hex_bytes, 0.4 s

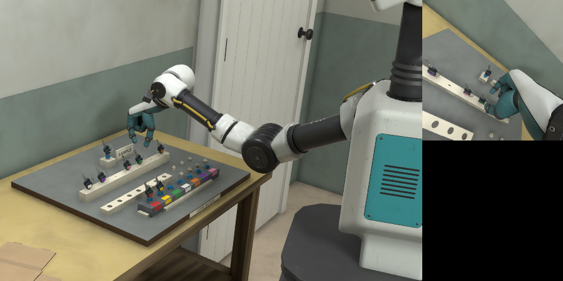R -140 650 1562, 1 100 -1, -84 2 54, 13, tips 14 27 124, 15 67 125, 6 43 74, -10 40 66, -21 39 59. Base. Camera 773, 3 38 93, 100 -9 0

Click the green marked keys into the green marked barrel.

7E8820A0E800800800DCA800800800800800800800800800800800800800800800800800800
